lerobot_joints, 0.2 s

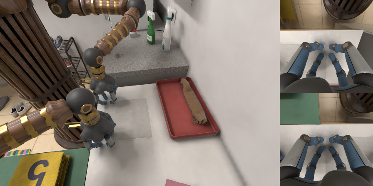R joints 62 83 -100 121 79 -85 -10, 569 -277 841, 0 0 -100, 34 94 0, 32, tips 0 -26 179, 26 0 179, 0 25 178, -25 0 179. L joints 19 89 -104 121 81 -79 83, 469 -57 842, 0 0 -100, -94 35 0, 32, tips 0 26 179, 25 0 179, 0 -26 179, -25 0 179. Torso joints 252. Base. Camera 834 -444 1419, -26 62 -74, 94 33 -5
{"right_j1.pos": 61.8, "right_j2.pos": 82.8, "right_j3.pos": -99.7, "right_j4.pos": 121.1, "right_j5.pos": 78.6, "right_j6.pos": -85.5, "right_j7.pos": -9.5, "right_grip.pos": 16, "right_thumb_x.pos": 0.0, "right_thumb_y.pos": -25.9, "right_thumb_z.pos": 178.8, "right_index_x.pos": 25.5, "right_index_y.pos": 0.5, "right_index_z.pos": 178.8, "right_middle_x.pos": 0.0, "right_middle_y.pos": 25.2, "right_middle_z.pos": 178.5, "right_ring_x.pos": -25.2, "right_ring_y.pos": 0.0, "right_ring_z.pos": 178.7, "left_j1.pos": 18.8, "left_j2.pos": 88.8, "left_j3.pos": -103.6, "left_j4.pos": 121.2, "left_j5.pos": 81.4, "left_j6.pos": -79.2, "left_j7.pos": 83.0, "left_grip.pos": 16, "left_thumb_x.pos": 0.0, "left_thumb_y.pos": 25.8, "left_thumb_z.pos": 179.2, "left_index_x.pos": 25.3, "left_index_y.pos": -0.2, "left_index_z.pos": 178.7, "left_middle_x.pos": 0.2, "left_middle_y.pos": -25.8, "left_middle_z.pos": 178.6, "left_ring_x.pos": -25.5, "left_ring_y.pos": 0.0, "left_ring_z.pos": 178.7, "t1.pos": 252.1, "forward.pos": 0.0, "left.pos": 0.0, "turn_left.pos": 0.0}

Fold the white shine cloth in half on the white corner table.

{"right_j1.pos": 61.9, "right_j2.pos": 82.6, "right_j3.pos": -100.0, "right_j4.pos": 121.1, "right_j5.pos": 78.2, "right_j6.pos": -85.3, "right_j7.pos": -9.6, "right_grip.pos": 16, "right_thumb_x.pos": 0.0, "right_thumb_y.pos": -26.0, "right_thumb_z.pos": 179.3, "right_index_x.pos": 25.9, "right_index_y.pos": 0.5, "right_index_z.pos": 178.9, "right_middle_x.pos": 0.0, "right_middle_y.pos": 25.5, "right_middle_z.pos": 178.8, "right_ring_x.pos": -25.6, "right_ring_y.pos": 0.0, "right_ring_z.pos": 179.0, "left_j1.pos": 18.8, "left_j2.pos": 88.5, "left_j3.pos": -103.9, "left_j4.pos": 121.2, "left_j5.pos": 80.9, "left_j6.pos": -79.0, "left_j7.pos": 83.1, "left_grip.pos": 16, "left_thumb_x.pos": 0.0, "left_thumb_y.pos": 25.8, "left_thumb_z.pos": 179.3, "left_index_x.pos": 25.7, "left_index_y.pos": -0.2, "left_index_z.pos": 179.0, "left_middle_x.pos": 0.2, "left_middle_y.pos": -26.0, "left_middle_z.pos": 179.0, "left_ring_x.pos": -25.4, "left_ring_y.pos": 0.0, "left_ring_z.pos": 179.4, "t1.pos": 252.1, "forward.pos": 0.1, "left.pos": 0.0, "turn_left.pos": 0.0}
